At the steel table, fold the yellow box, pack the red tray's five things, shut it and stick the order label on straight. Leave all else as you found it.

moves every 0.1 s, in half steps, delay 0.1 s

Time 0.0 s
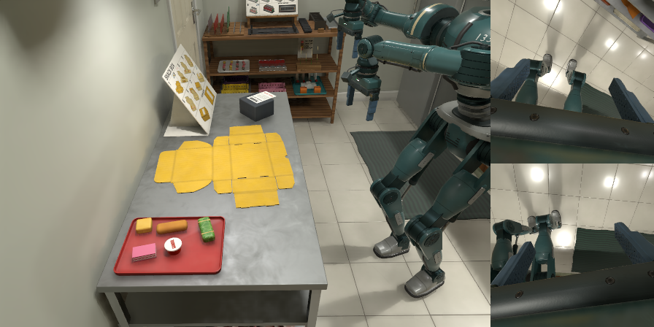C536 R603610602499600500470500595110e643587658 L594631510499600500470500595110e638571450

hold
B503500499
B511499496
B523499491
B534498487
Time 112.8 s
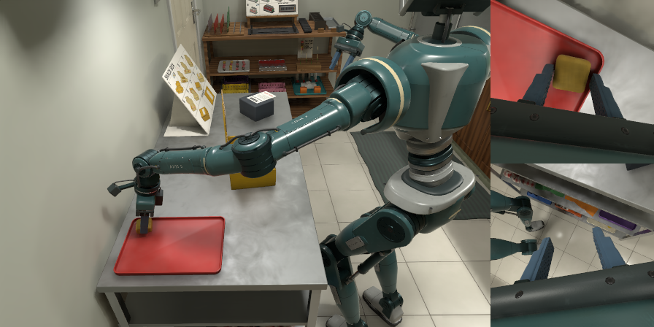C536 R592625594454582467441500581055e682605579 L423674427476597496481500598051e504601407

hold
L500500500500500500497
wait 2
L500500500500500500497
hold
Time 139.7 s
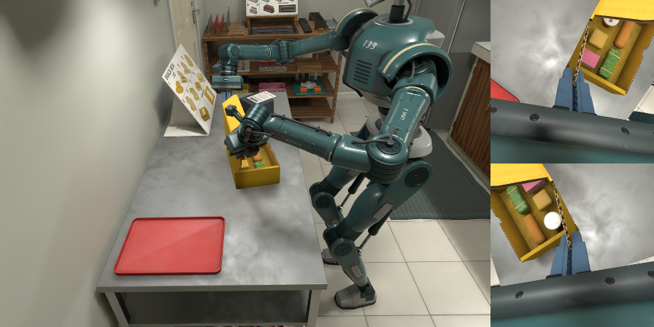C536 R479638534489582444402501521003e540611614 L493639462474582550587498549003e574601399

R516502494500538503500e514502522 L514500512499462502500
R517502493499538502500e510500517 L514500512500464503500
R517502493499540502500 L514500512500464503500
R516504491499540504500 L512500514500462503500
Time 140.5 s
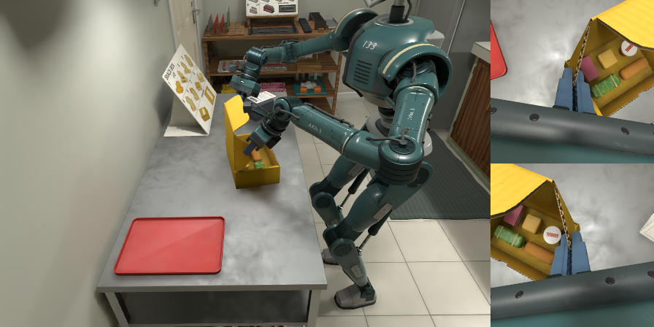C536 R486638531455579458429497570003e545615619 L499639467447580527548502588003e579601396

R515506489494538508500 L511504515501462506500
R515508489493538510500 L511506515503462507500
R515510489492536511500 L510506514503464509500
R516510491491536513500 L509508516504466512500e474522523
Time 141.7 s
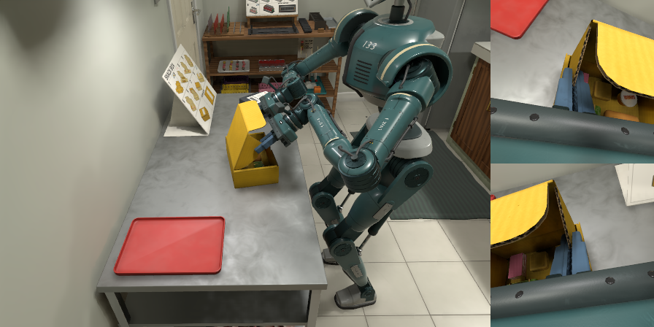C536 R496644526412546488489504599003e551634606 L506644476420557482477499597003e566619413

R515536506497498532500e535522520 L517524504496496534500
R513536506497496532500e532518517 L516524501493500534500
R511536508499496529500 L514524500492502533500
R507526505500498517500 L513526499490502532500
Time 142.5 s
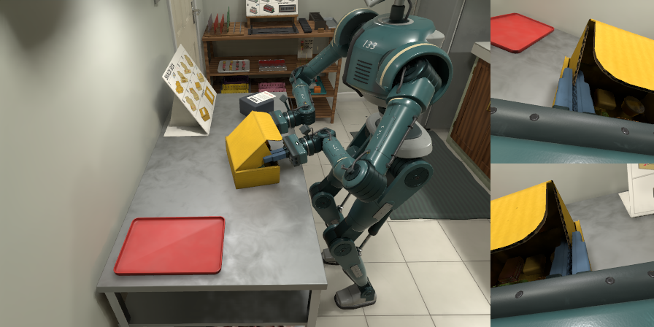C536 R501653527402514484484504599003e560640611 L512653477403515478477496597003e572630416

L500502500498500499500
hold
hold
L500502500500500500514
hold
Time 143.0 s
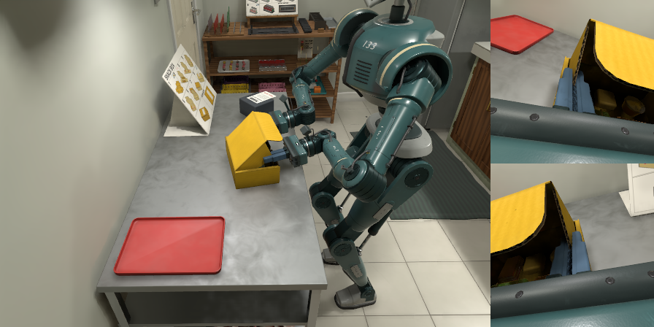C536 R501653527402514484484504599003e560640611 L512653477403514478478496597004e572630416

hold
hold
L519496501
L553492501
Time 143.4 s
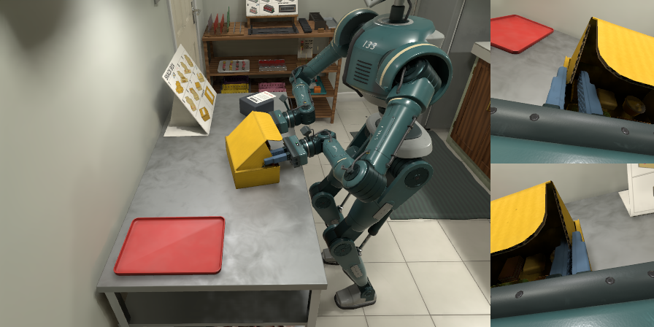C536 R501653527402514484484504599003e560640611 L512654477403514478478496597017e572630416

L558490480498500496503
L525492444494504491500e533458442
L486492422491508481507e534426426
L464486426485510472500e530414429
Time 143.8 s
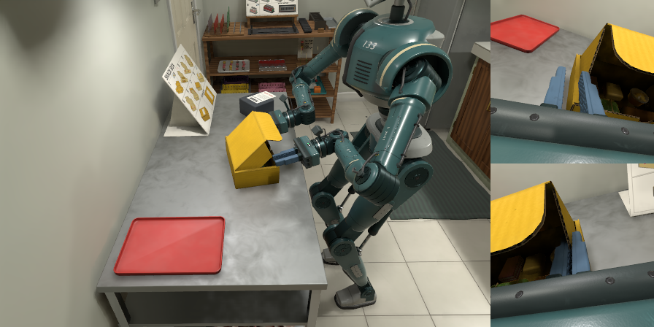C536 R501653527402514484484504599003e560640611 L520652470404518480480500598024e577627410

L457478443484510467506e521418446
L457474460485510465500e509426462
L462470474485510465506
L469466485485512465500
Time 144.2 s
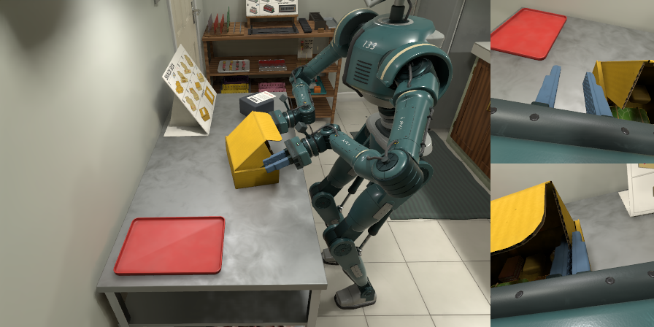C536 R501653527402514484484504599003e560640611 L511647459409538484488514598037e582610398

L476466493485514465508
L483464500484514467500
L491464506484516467508
L500462514486518468500
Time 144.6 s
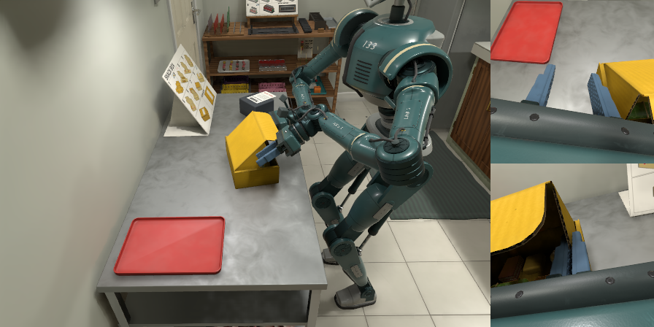C536 R501653527402514484484504599003e560640611 L507640458419557487503527596051e580600396

L506462519486520468509
L508462523486520468500
L510464524486520468509
L512464525487522469500
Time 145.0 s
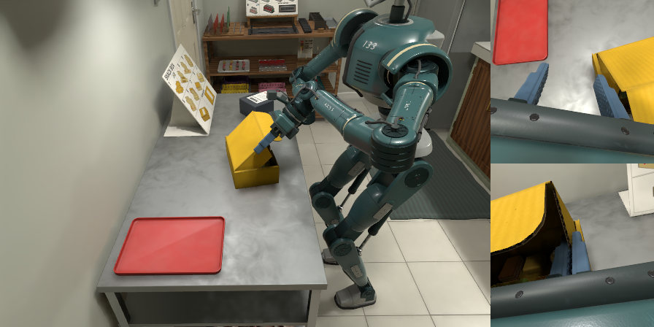C536 R501653527402514484484504599003e560640611 L508632461433573490523533591068e575593397

L511468527487522469506
L507476532488524472500e460466526
L504484537489526473504
L503494538491526474500
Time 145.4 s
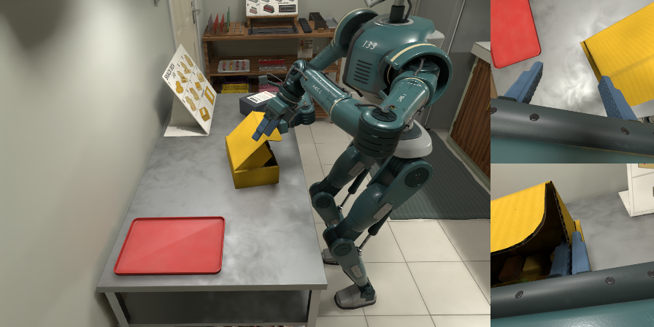C536 R501653527402514484484504599003e560640611 L510626468448585493546534582081e568586402

L501502544493528475503
L498510548494532477500
L496514551494532477500
L496516551495532479500
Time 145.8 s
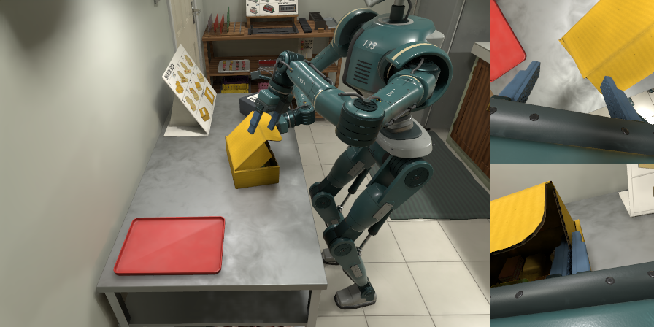C536 R501653527402514484484504599003e560640611 L510626477463593498568528568085e560583408

L496518551495532479504
L496518551496532478500
L496518551496534478500
L498516552496534478500
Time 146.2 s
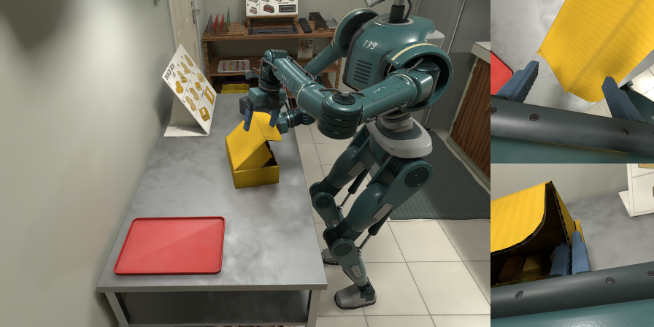C536 R501653527402514484484504599003e560640611 L509630488479598501585518549089e551584417

L496518551497532481504
L496518551497532481500
L496520544497528481500
L498524535497522483500
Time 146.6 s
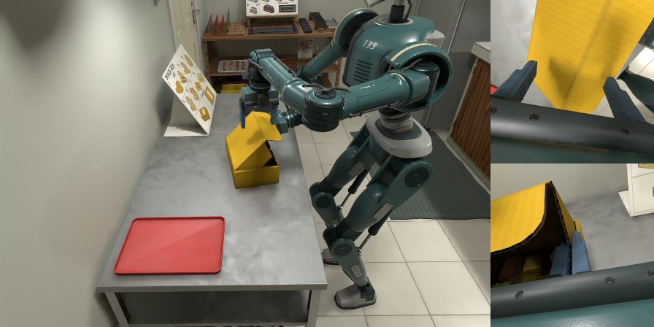C536 R501653527402514484484504599003e560640611 L508634498495600502596505527093e544586429

L498532523499514487500
L498538510500506493500
L498532503501502496500
hold
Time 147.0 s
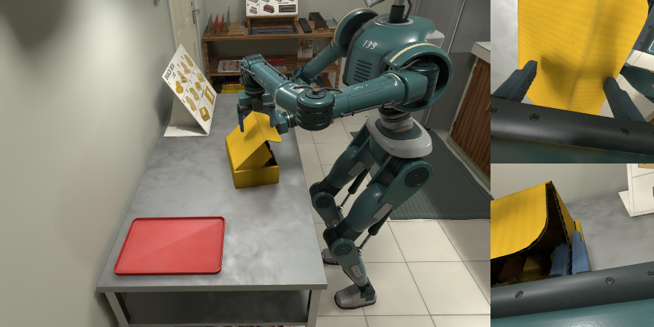C536 R501653527402514484484504599003e560640611 L508640502503600501598497519093e541589436

hold
hold
R499500502500500500514 L498506499501500496497
R499500502500500500513 L497510498501500491496e499498502
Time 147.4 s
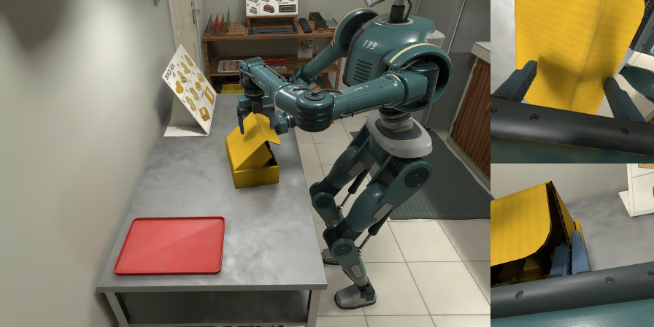C536 R501653527402514484484504599004e560640611 L508641502504600501598496518093e541590436

R498500499e498500499 L496514499502500490500e498502506
R506498499 L496512499501500491500
R531496505 L498508499
R557498513 L500508500501500498495
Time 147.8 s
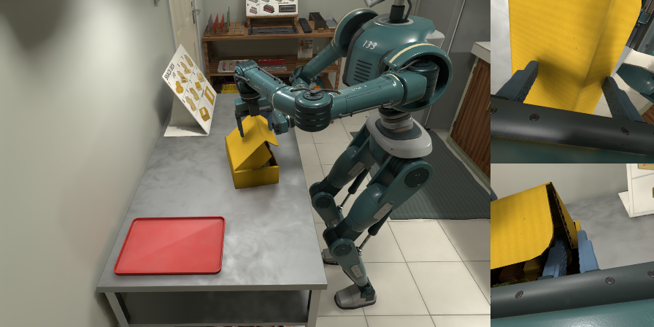C536 R502653527402514484484504599016e560640611 L507643502512599502598488518089e541591437

R555494529 L498510499501500496500
R540496547502500501500e521486547 L496514499502500494495
R521498564510496502500 L493516500500500493500
R510496573518490505503 L494518501502500494494
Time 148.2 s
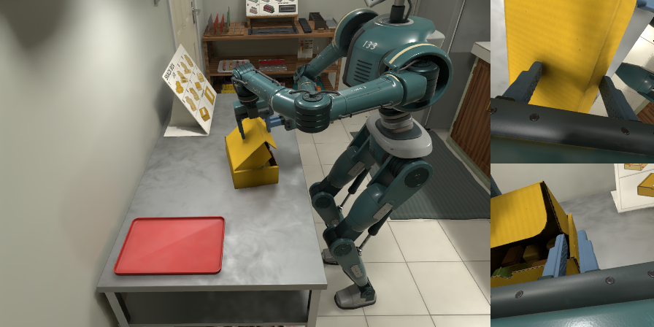C536 R511652533402514484484503599016e565640617 L507645502515599503597485518080e540592438

R508496572527484507500 L494516498501500496500
R512496567531482507504 L494516498501500498494
R514496564533482508500 L494518498500500500500
R515494562532482510500e535426566 L496518499500498503497
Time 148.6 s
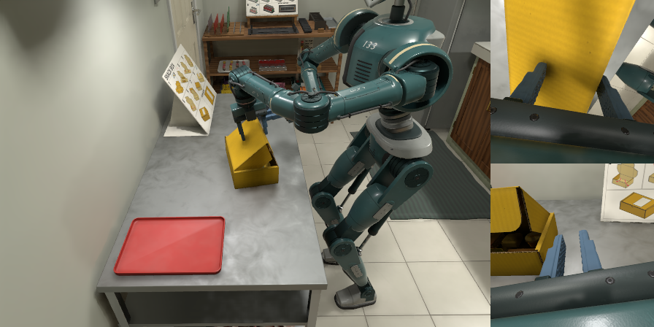C536 R514652550404513476473482595021e571628634 L506647502517599503597483518069e540593439

R514496564533482508500e538422561 L498522499499498509500
R514496564533482508503e545422554 L503526500497500515500
R514496564533482508500 L507530500495500521500
R515494562533482508500 L507530500496500524500
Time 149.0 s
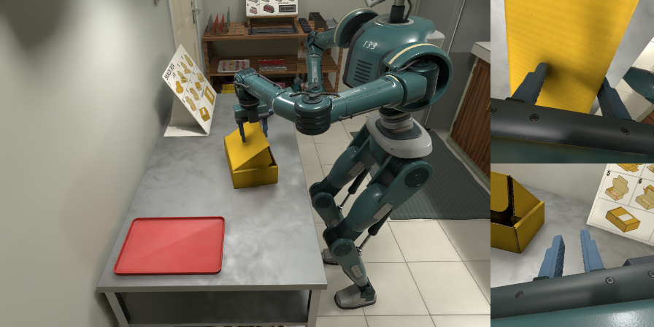C536 R518651563407514466464458583024e579612647 L506650502508600502598492518067e541594438

R515496562533482508500 L507532500496500524500
R515496562532482510503 L508530499496500524510
R514496564532482510500 L512526501497500515500
R514496564533480508500 L513520502498500506519
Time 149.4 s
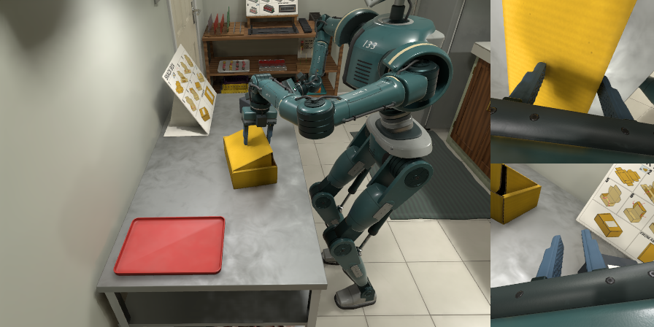C536 R521650577411517458458437565027e591596654 L508655502489599498598511518075e542595435

R514496564533480508500 L516514501501500496500
R515496562533482508503 L516512501502500490508
R516496560533482508500 L516512501504500488500
R517496563533482508500 L513514502502500490500
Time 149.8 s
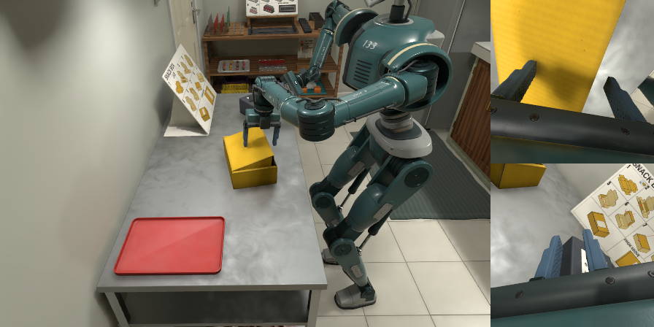C536 R525649590416523452455421542030e602582656 L510657503491600498598510518094e542596434

R517496563532480510500 L512518501501500491500
R515496562532480510503 L509520501500500493497
R515496562533482508500e528460491 L506518502
R517496563533482508500e524462490 L506516502
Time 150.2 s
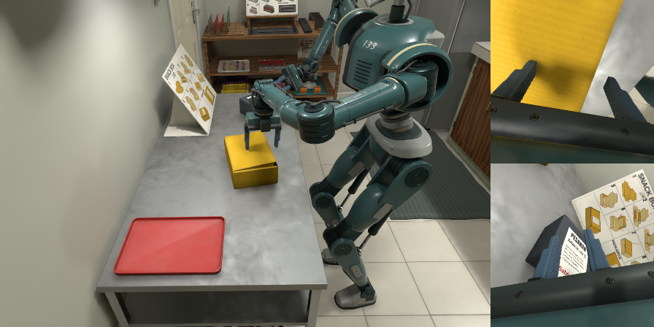C536 R528648604421530447457411515033e610572655 L511659503495600499598505518092e543598434

R517496563533480508500e517464490 L504512501
R518496561533480508503 L504512501
R515496562533482508500
R516496557530484509500
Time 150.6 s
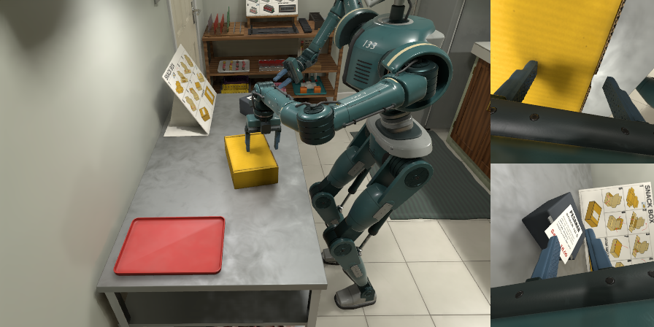C536 R532648617426539445462408487036e614564653 L512661503495600499598505518092e543599434

R510498538520488507500
hold
hold
hold
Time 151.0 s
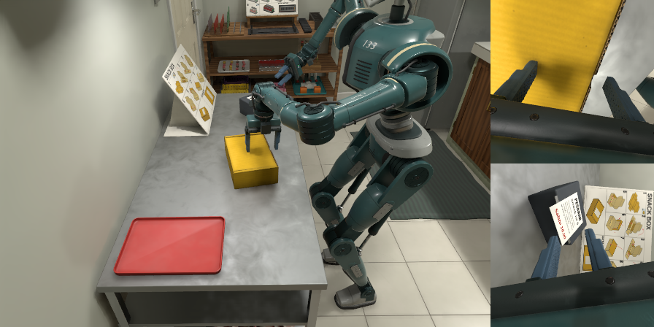C536 R534647624428542445467409474036e614560652 L512661503495600499598505518092e543599435

hold
hold
R494520501489502512500 L495472497502500497485
R489540502481502523500 L485442490501500496460
R483550500478502528500 L465428483501500496460e495458497
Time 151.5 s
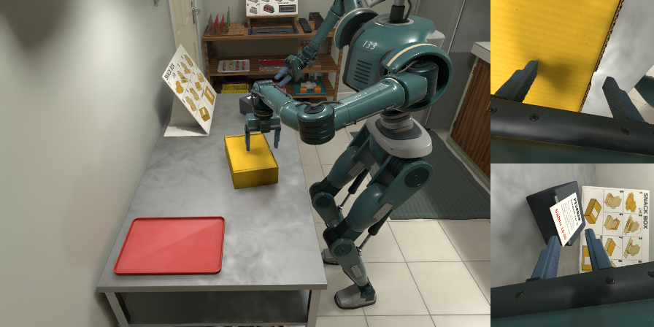C536 R533648624427539444469408477036e613563653 L512660503495600499598505518091e543598434

R479544495481502528491 L454434475501500496460
R471534485483502525500 L449438469502500494460
R464524478486502520485 L450444470502500494460
R464512475492500511500 L468464483500500497460
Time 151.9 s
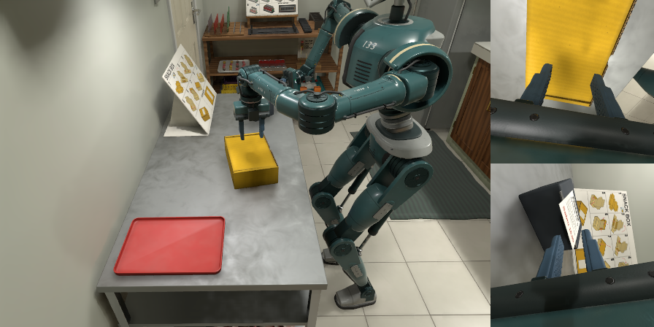C536 R528658621421513440490401492022e604580656 L502644497500600500598500518050e542591433

R470504477 L487486494500500500460
R482500487 L498500499500500500464
R495502494
hold
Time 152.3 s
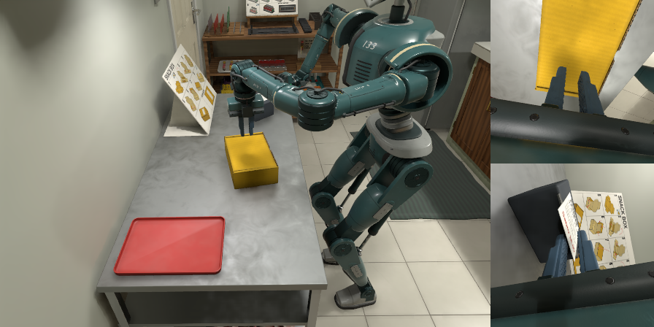C536 R522659618421509440493400494016e600586656 L499641495501600501598499518014e542589434

R500500500500500500484
R500500500
hold
hold
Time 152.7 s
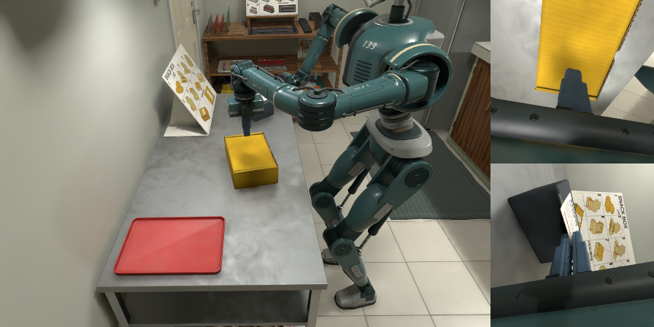C536 R522659618421509440493400494000e599586656 L499641496501600500598499518000e542589434

hold
hold
R510474500
R518450495
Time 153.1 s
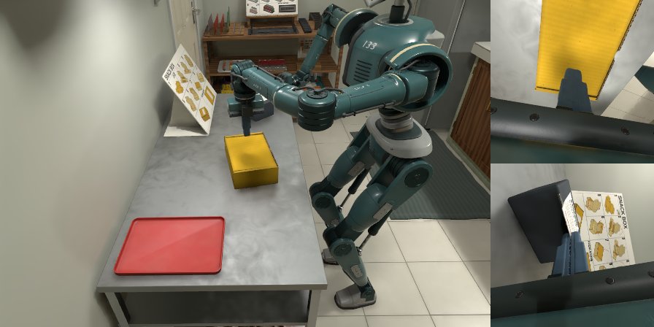C536 R522659618420509440493400494000e599586656 L499641496501600500598499518000e542589434

R527440482498502499500
R524444463498504499500
R511462439500506500500
R497478417500510500500
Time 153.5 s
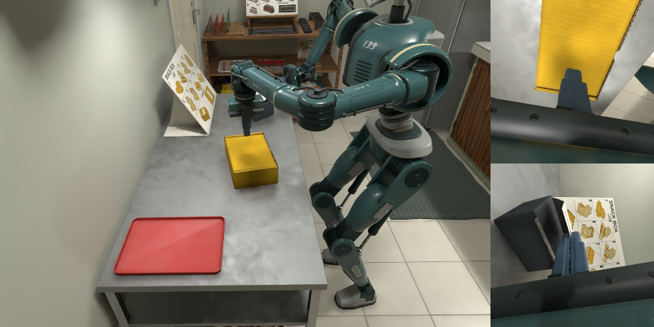C536 R527647612419509442492400495000e606577656 L499641496500600500598499518000e542589434

R488492402500512500500
R484500396500512500500
R483502395500512500500
R483502395500512500500
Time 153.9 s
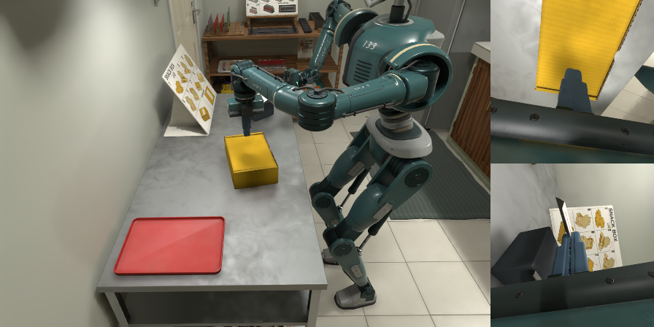C536 R525646592415509449492400496000e604581656 L499641496500600500598499518000e542589434

R482504397502512501500
R482504397503514500500
R482504397501514498500e412594465
R482504397501512498500e407594452
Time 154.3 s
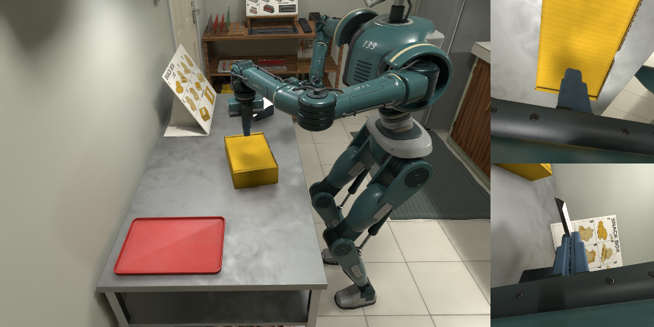C536 R521646569410509457492400497000e591597654 L499641496500600500598499518000e542589434

R481504394503512500500e407598438
R483504395501512498500e414600418
R483504395500512500500e420594405
R483504395500512500500e429588392
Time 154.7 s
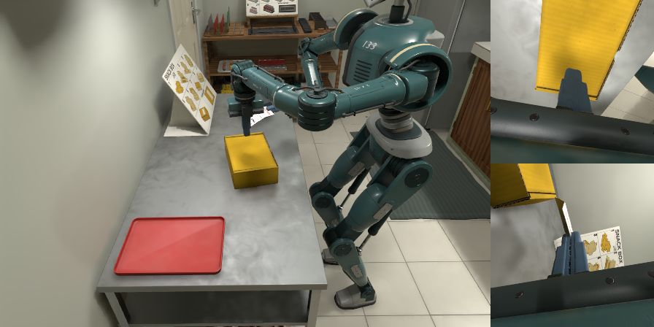C536 R517646547407509465492400497000e572618641 L499641496500600500598500518000e542589434

R484502394500512500500e440580383
R482502393500512500500e451570378
R481502394500512500500e462560373
R483504395501512498500e472548373 L500500500
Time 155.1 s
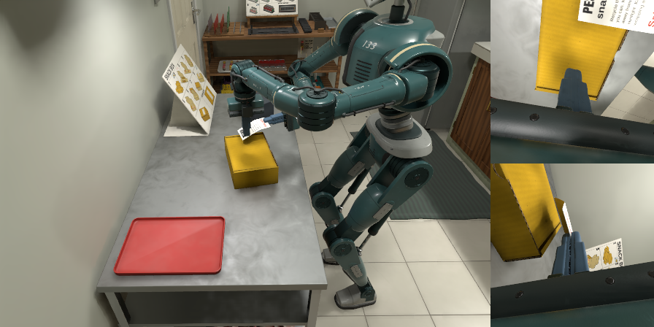C536 R513647524404508473492400498000e559634617 L499641496500600500598499518000e542589434

R484502394501512498500e480538371
R484502401500512500500e487526379
R490502437
R497500476
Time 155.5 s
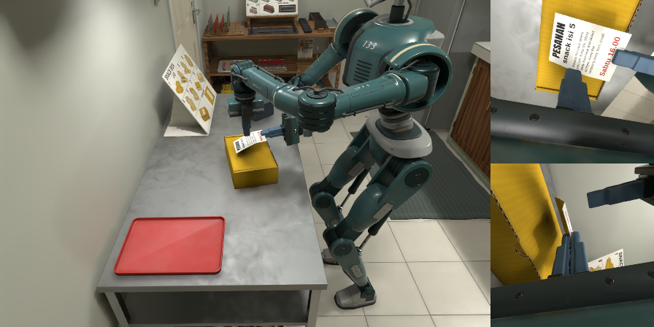C536 R510647503402509482492400498000e554643591 L499641495500600500598499518000e542589434

hold
hold
R500512503501500496500
R502524504501500491500 L497504500
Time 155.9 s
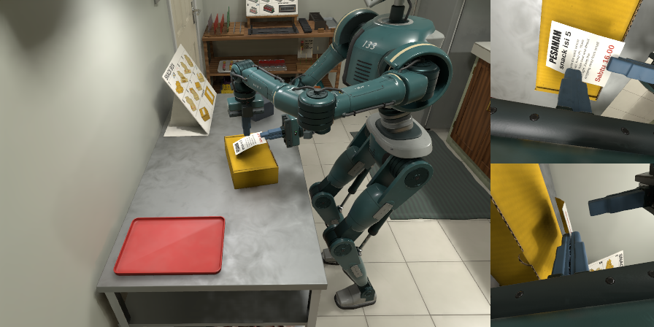C536 R510647502402509482491400498000e554643587 L499641496500600500598499518000e542589434

R504530505501500488500 L484526506
R504530505502500490500 L470552511
R504532505502500490500 L464566514
R503530502502500490500 L464564514
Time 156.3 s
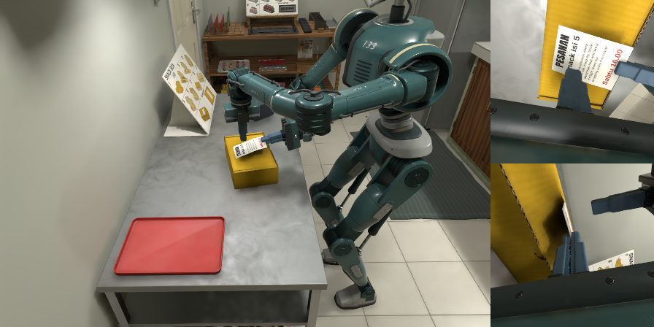C536 R510653503403517482484401497000e555645588 L495648497501600500598499518000e541591437

R502518501 L474552509
R502506501 L487542505
L493532503
L499526502
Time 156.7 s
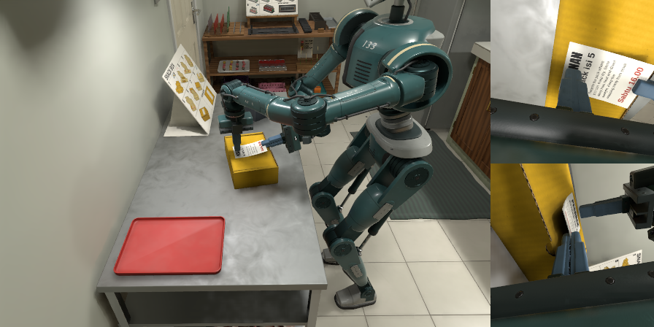C536 R511656504404520482480402496000e557645589 L490659499501600500598499518000e540597442

L500514500
L500508500
hold
R500500500498500499500
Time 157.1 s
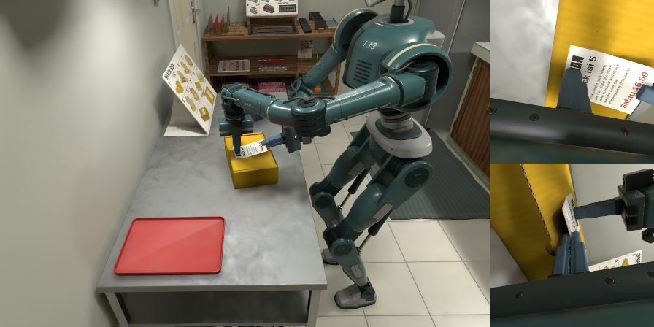C536 R511656504404520483480402496000e557645589 L490660499500600500598500518000e540598443

R500498500498500499515
R500494500
R500492500
R500494500 L500506500
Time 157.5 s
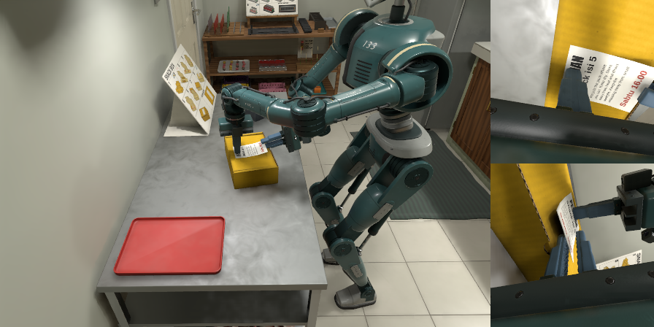C536 R511656504404521483480402496015e556645589 L490660499500600500598500518000e540598443

R502496501
R510496502501500498500
R524496504501500498504
R531496505500500497500
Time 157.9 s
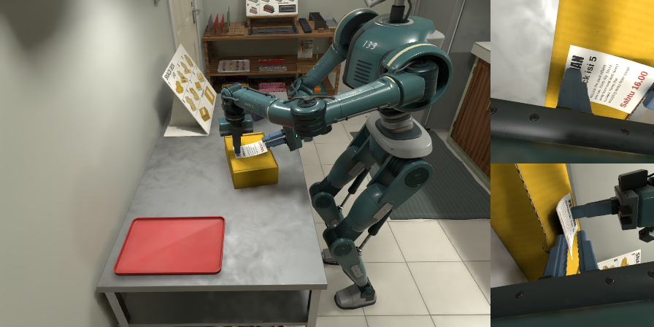C536 R512655504404521482479402496015e557645589 L490660499500600500598500518000e540598443

R531498505501500496497e504502501
R532504503504500488500e504502498
R530512502504500481492e506506495
R523526499504500476500
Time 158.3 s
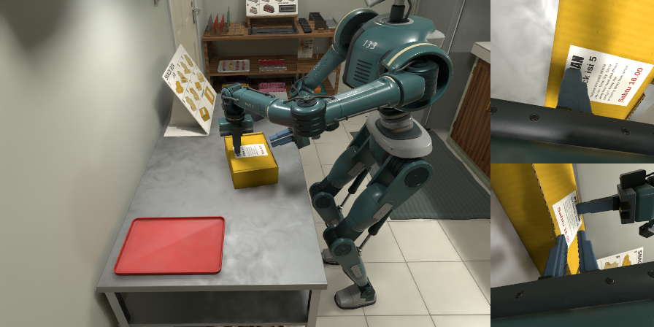C536 R519655505405527483473404495011e558646589 L490660499500600500598500518000e540598443

R511536498504500473492 L500504500500500500500
R501542498505500472500
R494540498506500475500
R488530496504500483500
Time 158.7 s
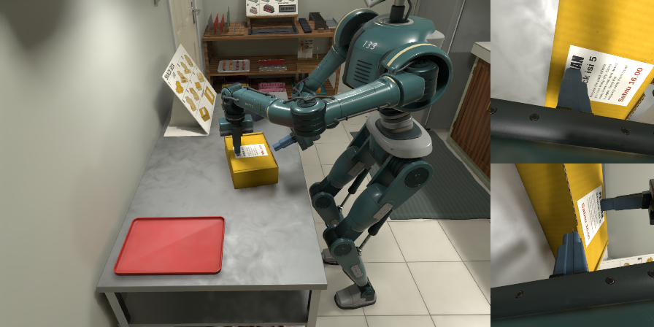C536 R521662505412545484456411492000e560648588 L490660499500600500598500518000e540598443

R485518497500500493500 L503506500
R488508499 L518506503e502496490
L534506507
L546506508
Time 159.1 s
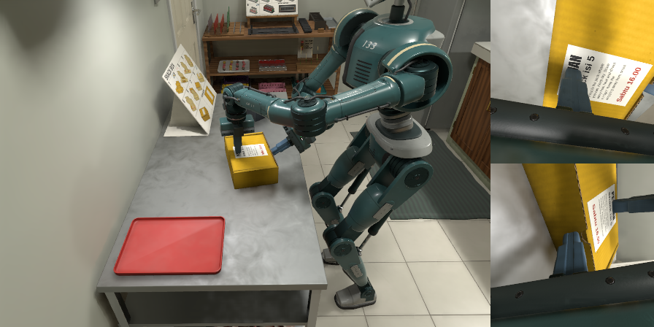C536 R519666504415550484451413491000e560648588 L492660499499600500598501518000e540598442

L548506509
R497500500 L546506508
L548506509
L546506508
